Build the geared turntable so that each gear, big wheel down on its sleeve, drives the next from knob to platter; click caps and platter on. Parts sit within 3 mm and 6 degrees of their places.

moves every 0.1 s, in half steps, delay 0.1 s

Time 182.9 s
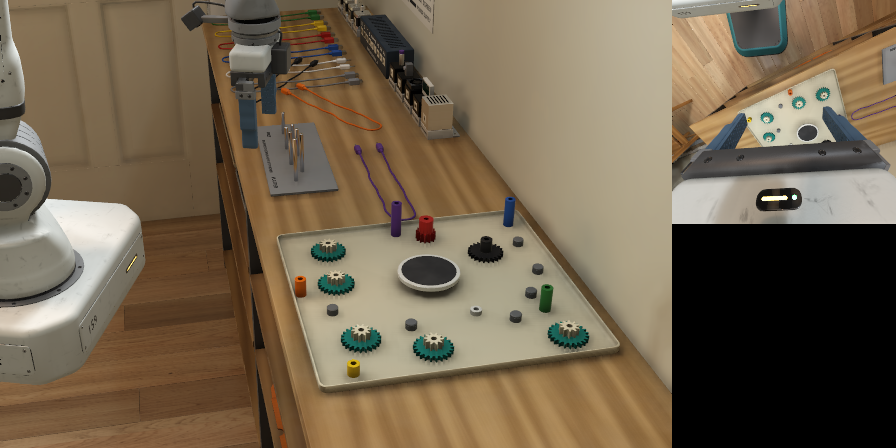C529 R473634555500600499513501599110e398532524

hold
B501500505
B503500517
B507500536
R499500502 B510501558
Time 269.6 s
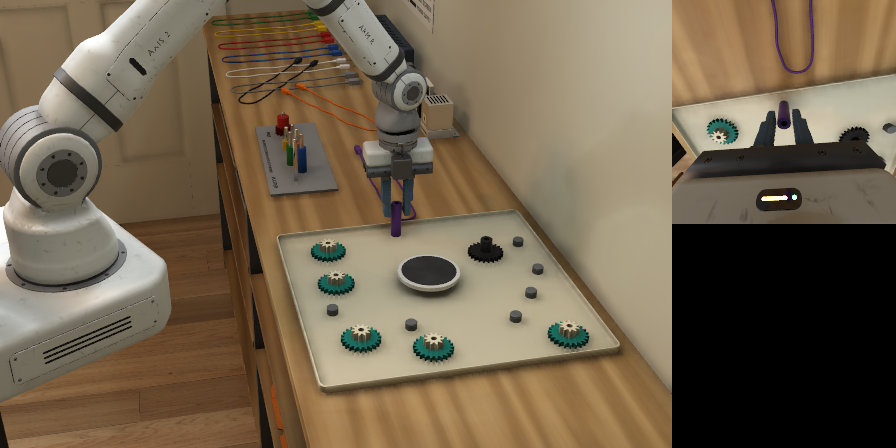C529 R525696605500600500599500516019e472569572

hold
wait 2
R497484503
R489464511
R469444533
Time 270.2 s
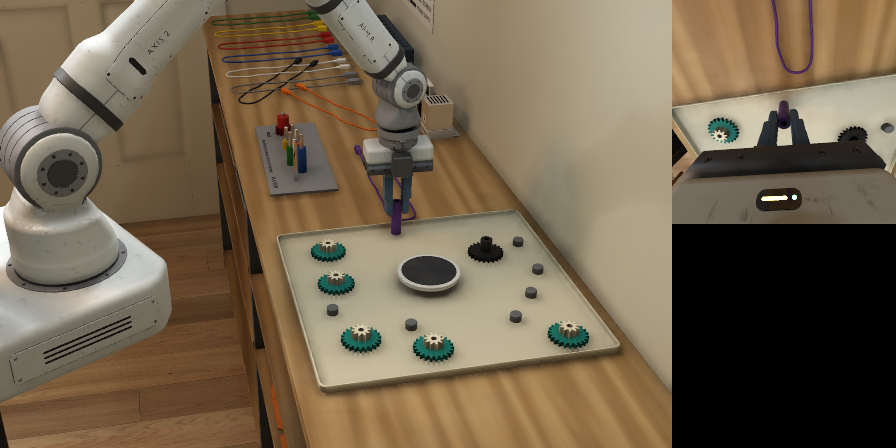C529 R525695605500600500599500516017e472568572

R449436555
R436438571500498500500
R429444576
R426450578
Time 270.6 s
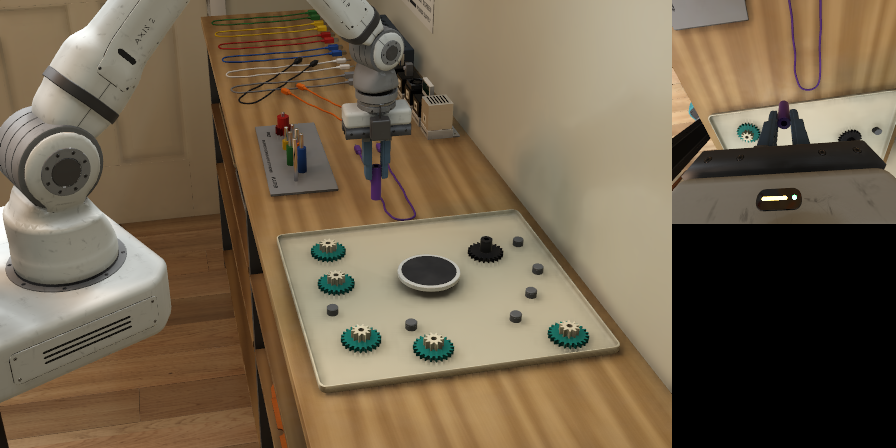C529 R514682617501600500599500517017e462561574

R426454579
R425460581501498503500
R424464583
R423468585
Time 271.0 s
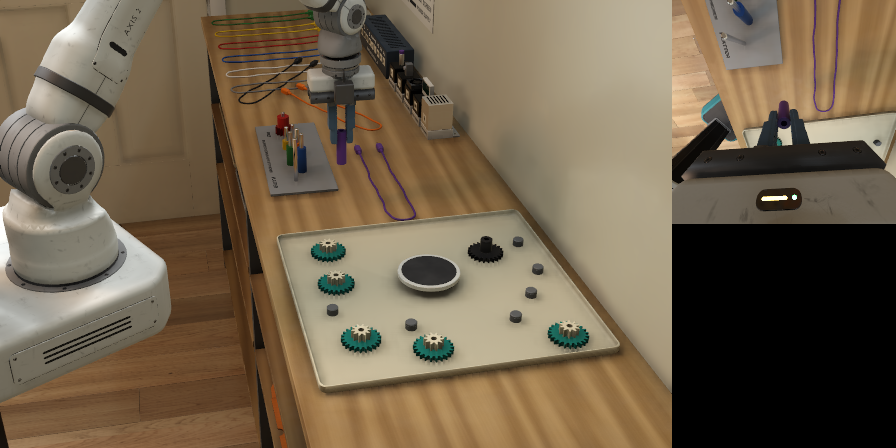C529 R499673633500600500598500518017e452557579

R423472585500498500500
R427484580
R433496572
R452510552
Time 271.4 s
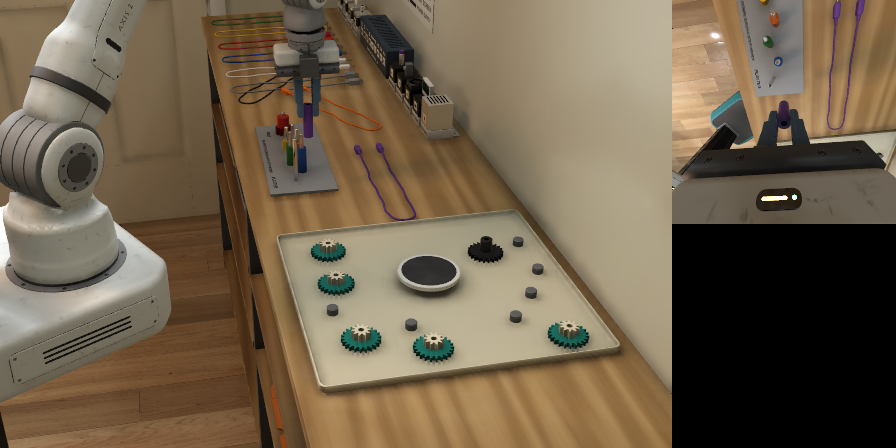C529 R484668650500600500598500519017e443557585

R473516528
R492514510
hold
R500500500
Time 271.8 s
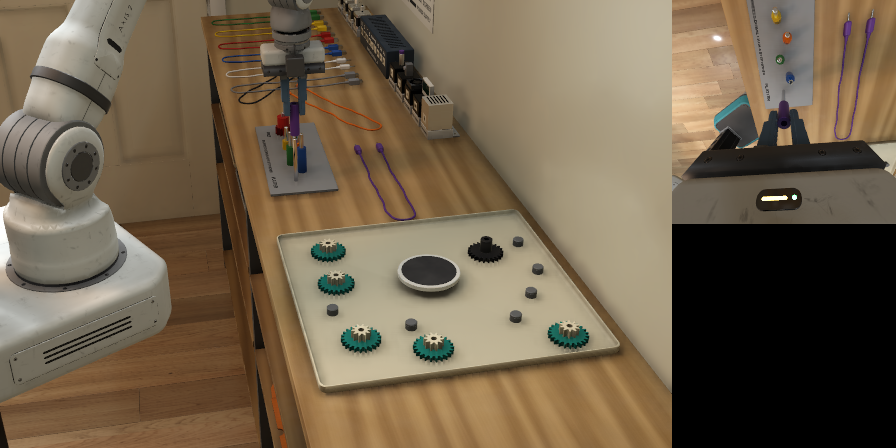C529 R479671655500600500598500519017e441559590

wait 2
R498500499
R498502499
R498506499
R500508500
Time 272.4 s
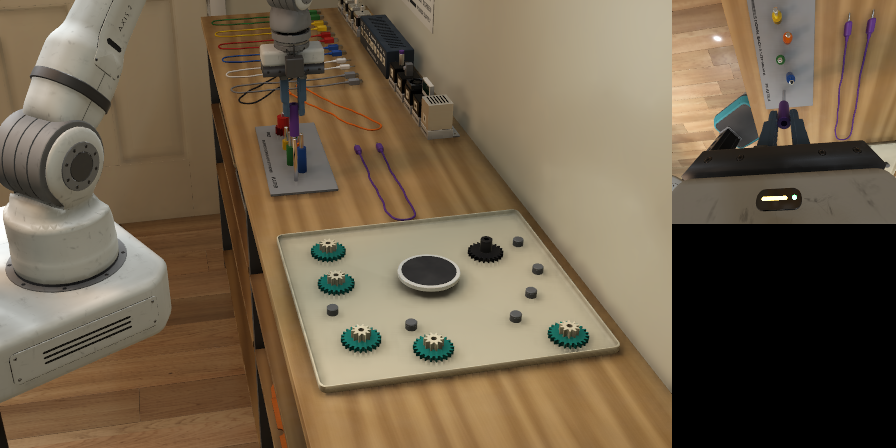C529 R479671655500600500598500519017e441559590

R500508500
R500508500
R499510497
R501510498
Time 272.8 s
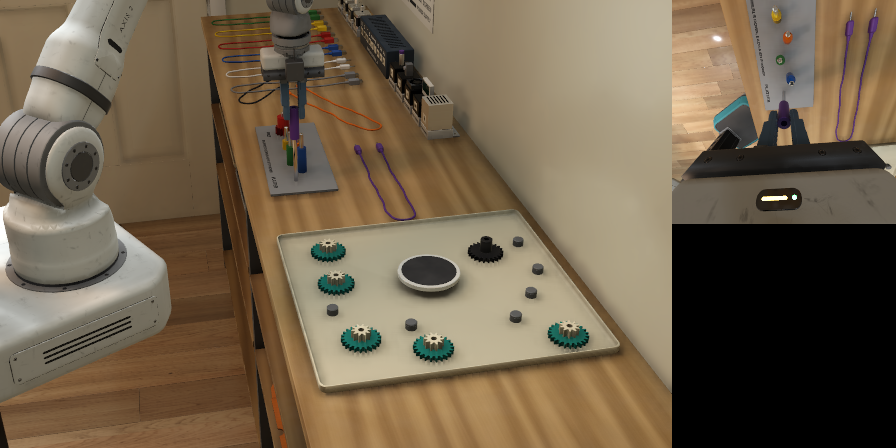C529 R479673655500600500598500519017e441560591

R500508500
hold
hold
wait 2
R500518500
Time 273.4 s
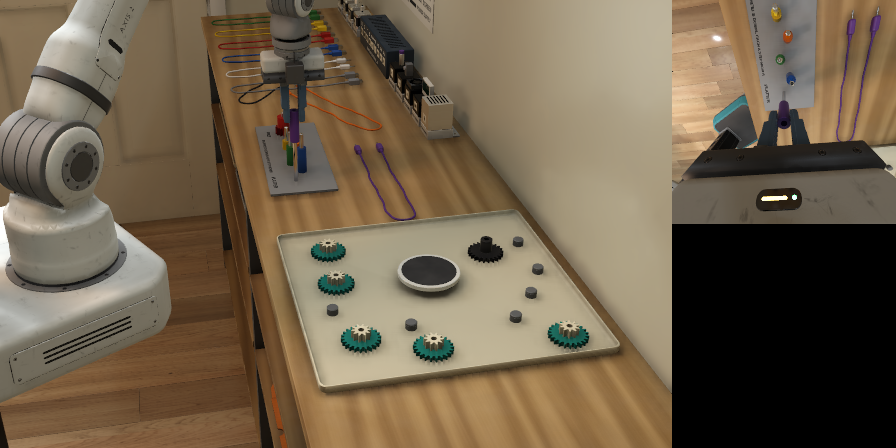C529 R479674655500600500598500519017e442560591

R500540500
R500564500
R500574500
R500570500
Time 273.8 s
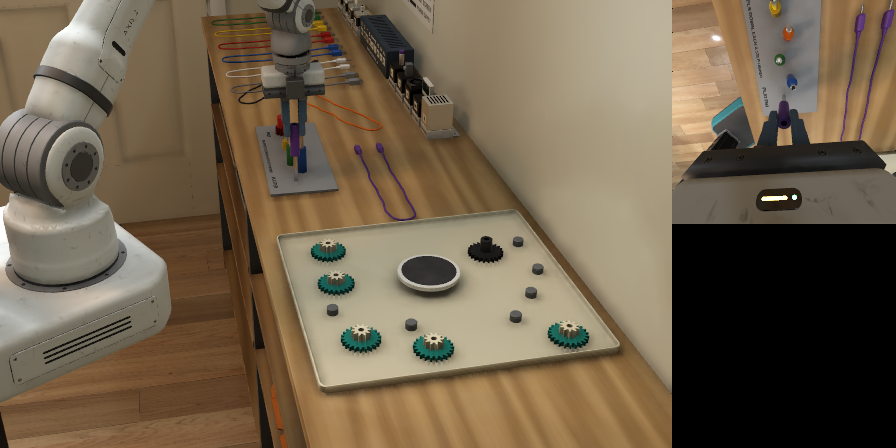C529 R479683655500600500598500519017e443563594

R500558500
R500540500
R500524500
R500510500
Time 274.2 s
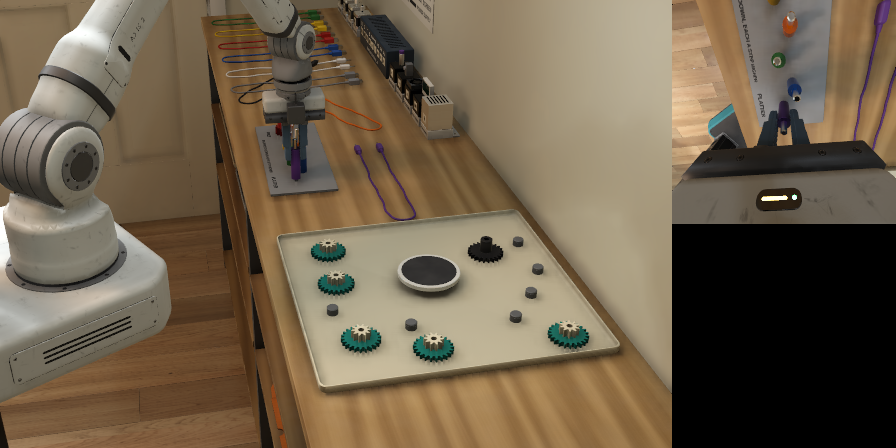C529 R479694655500600500598500519017e446570598

hold
R500500500
hold
R500500500500500500515
R500500500500500500511
hold
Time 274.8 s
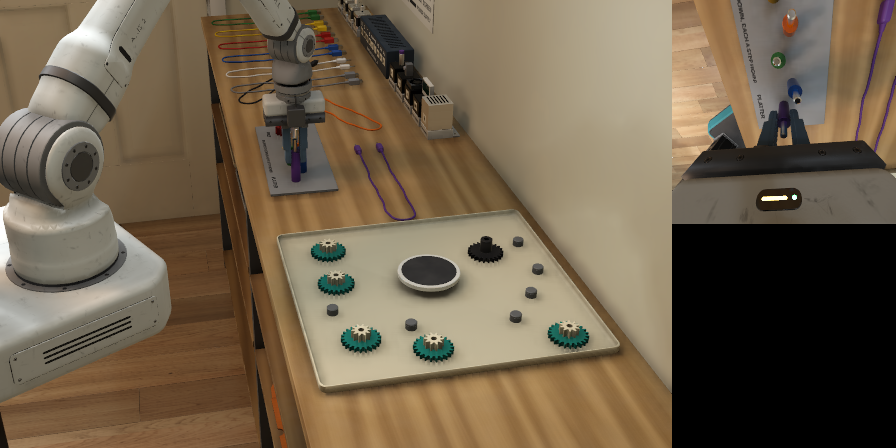C529 R479695655500600500598500519017e446570599

hold
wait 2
R500480500
R500458500
R499438497
